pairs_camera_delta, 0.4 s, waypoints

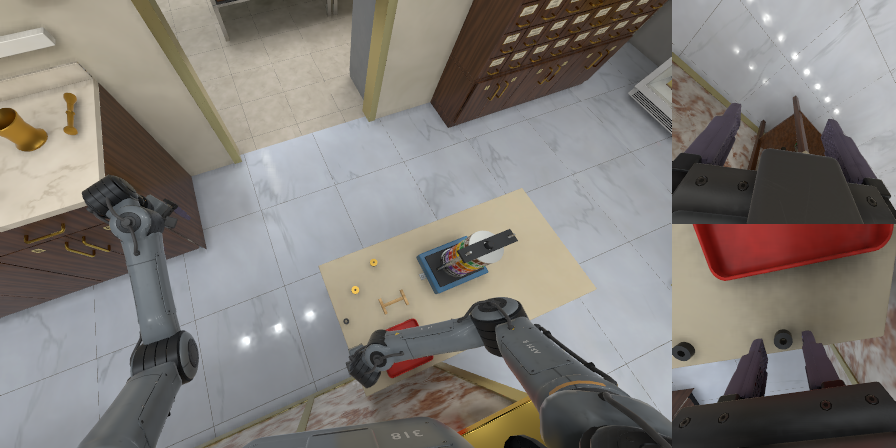R 78 461 872, 0 36 93, 37 87 -34, 40. L -465 19 722, 0 36 93, 49 -81 32, 94. Base. Camera 1011, 0 -36 -93

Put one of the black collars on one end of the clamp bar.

R: position x=+0 y=+5 z=+17 rotation rx=-0.2 ry=-0.2 rz=+0.1 grip=-40 | L: position x=+0 y=+0 z=+0 | base forward=+0 left=+0 turn_left=+0.0
